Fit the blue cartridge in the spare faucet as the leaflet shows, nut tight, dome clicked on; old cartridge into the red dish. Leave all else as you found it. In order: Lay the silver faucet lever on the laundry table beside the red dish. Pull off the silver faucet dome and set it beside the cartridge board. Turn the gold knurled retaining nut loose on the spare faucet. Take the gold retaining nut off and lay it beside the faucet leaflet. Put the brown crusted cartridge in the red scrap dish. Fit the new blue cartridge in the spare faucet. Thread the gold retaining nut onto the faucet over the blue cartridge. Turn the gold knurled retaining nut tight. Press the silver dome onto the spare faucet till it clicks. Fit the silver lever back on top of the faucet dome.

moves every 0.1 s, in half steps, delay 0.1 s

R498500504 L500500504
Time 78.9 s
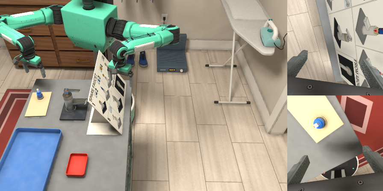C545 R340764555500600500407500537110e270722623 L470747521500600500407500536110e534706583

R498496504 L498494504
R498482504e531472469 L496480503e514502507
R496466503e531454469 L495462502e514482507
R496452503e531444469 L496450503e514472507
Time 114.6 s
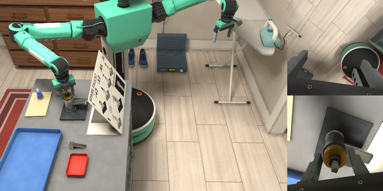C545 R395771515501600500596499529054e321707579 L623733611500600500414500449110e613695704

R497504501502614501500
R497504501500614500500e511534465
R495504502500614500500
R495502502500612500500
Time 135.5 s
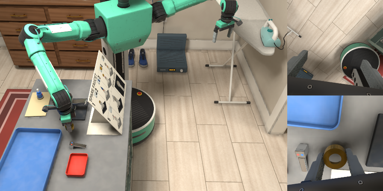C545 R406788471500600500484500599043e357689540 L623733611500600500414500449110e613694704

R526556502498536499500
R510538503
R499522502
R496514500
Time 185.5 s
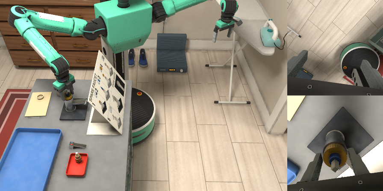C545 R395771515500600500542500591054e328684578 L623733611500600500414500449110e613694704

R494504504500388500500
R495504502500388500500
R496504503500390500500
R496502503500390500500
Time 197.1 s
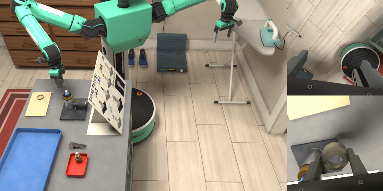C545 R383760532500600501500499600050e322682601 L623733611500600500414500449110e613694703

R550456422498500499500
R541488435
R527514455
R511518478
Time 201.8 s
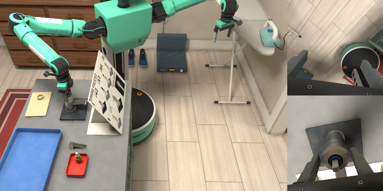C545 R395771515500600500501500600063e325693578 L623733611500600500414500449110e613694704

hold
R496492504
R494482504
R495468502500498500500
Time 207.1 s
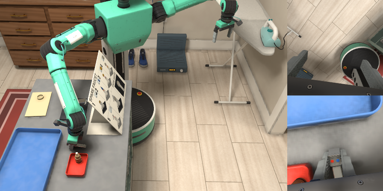C545 R407796450472596500500500600022e384696524 L623733611500600500414500449110e613695704

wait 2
R496492503
R494480504
R483462516500500496500
R470448534499500493500e466474519
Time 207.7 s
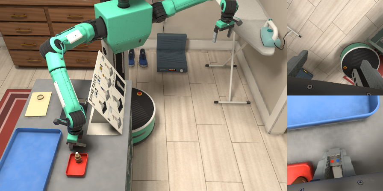C545 R406792451473596500500500600022e382693526 L623733611500600500414500449110e613695704

R454436553500500491500
R444432568501502489500
R446430578501502489500
R450432582501500489500
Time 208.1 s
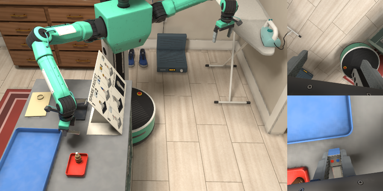C545 R397778464480598499500501600022e360686539 L622733611500600500414500449110e613695704

R456434588502500492500
R462436590502500492500
R469438590502502492500e437510560
R472442589501502494500e440532553
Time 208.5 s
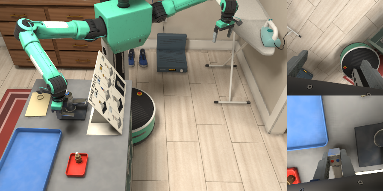C545 R391765482488599499499501600022e339689556 L623733611500600500414500449110e613694704

R474450588503502495500e454524548
R483456583503502495500e474492543
R492460583501502494500e492452543
R501464592501500494500e494444548
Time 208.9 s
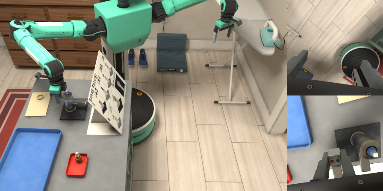C545 R390756498493600499499501600022e329693570 L622733611500600500414500449110e613694704

R510472601502500492500
R513496582503500490500
R509520554503500490500
R503524526
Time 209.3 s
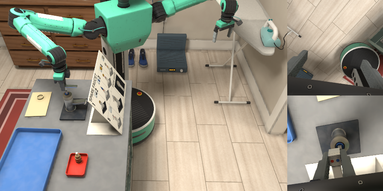C545 R394754514499600500499500600022e326687582 L623733611500600500414500449110e613694704

hold
R496504504500500500500
hold
hold
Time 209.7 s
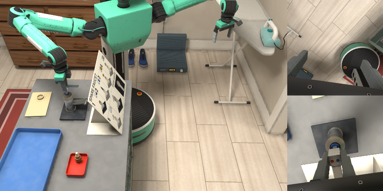C545 R395755515500600500500500600022e326686582 L623733611500600500414500449110e613694704

R495506502
R494512499
R496514500
R495512502
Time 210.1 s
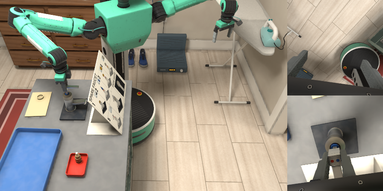C545 R395756515500600500500500600022e326687582 L623733611500600500414500449110e613694704

R494512504
R494512504
R494514504
R495516502
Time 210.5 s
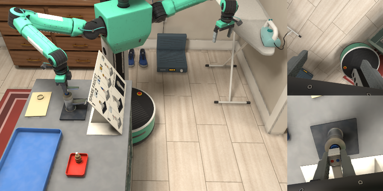C545 R395758515500600500500500600022e326687582 L623733611500600500414500449110e613694704

R493518501
R493516501
R494514504
R494514504
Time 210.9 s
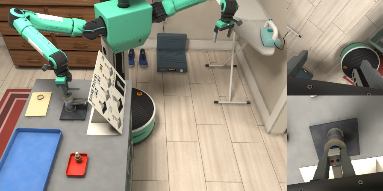C545 R395762515500600500500500600022e326687581 L623733611500600500414500449110e613694704

R495512502
R493510501
hold
hold
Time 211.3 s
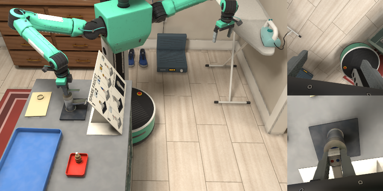C545 R395763515500600500500500600022e326687581 L623733611500600500414500449110e613694704

R494504504
R494502504500500500513
hold
R495502502
hold
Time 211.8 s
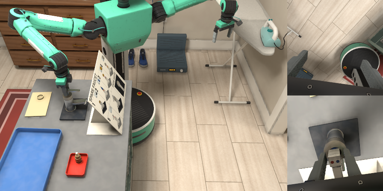C545 R395763515500600500500500600035e326687581 L622733611500600500414500449110e613694704

R495500502
R495492502
R494482504
R494472504
R496460504500498500540
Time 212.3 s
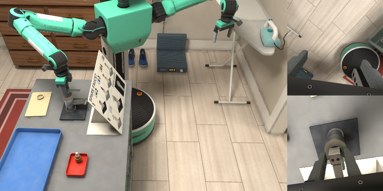C545 R394760515500600500500500600035e326687582 L623733611500600500414500449110e613694704

R496444507500498500540
R496428512500500500540
R498418526500500500540
R503416544500500500533
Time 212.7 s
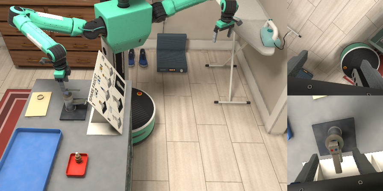C545 R395746516500600500500500600087e325684586 L623733611500600500414500449110e613694704

R507430566
R511450581
R509474576
R505492558502500501500
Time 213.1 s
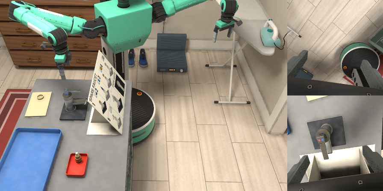C545 R398732530500600499500501600110e324681596 L623733611500600500414500449110e613694704

R499502533
hold
hold
hold
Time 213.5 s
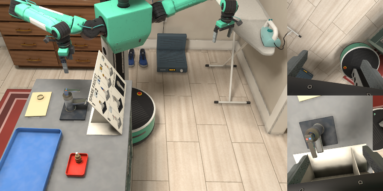C545 R399732536500600500500500600110e324681598 L623733611500600500414500449110e613694703

hold
hold
hold
hold
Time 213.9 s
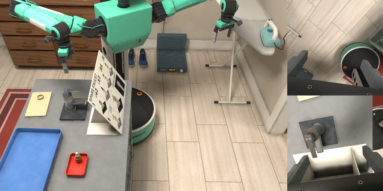C545 R399732536500600500500500600110e324681598 L623733611500600500414500449110e613694704

hold
hold
hold
hold
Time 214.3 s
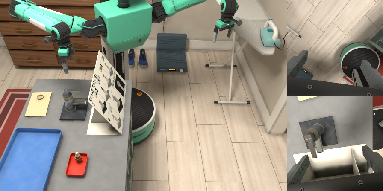C545 R399732536500600500500500600110e324681598 L623733611500600500414500449110e613694704

done
